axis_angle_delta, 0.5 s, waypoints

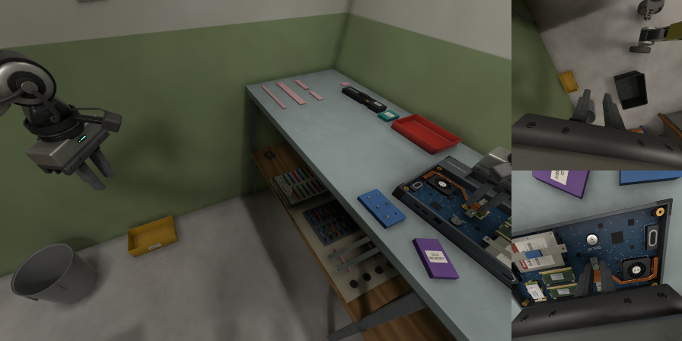R 380 -510 912, 0 0 -100, 87 50 0, 13. L 420 309 978, 1 -1 -100, -99 15 -1, 24. Base. Camera 120 -2 1309, 69 -2 -72, -3 -100 0

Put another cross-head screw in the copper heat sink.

right position: 2.7 11.7 1.8; rotation: 0.00 0.00 1.00 35.1; gripper: 1.9
left position: 0.0 0.0 0.0
base: 0.0 0.0 0.0
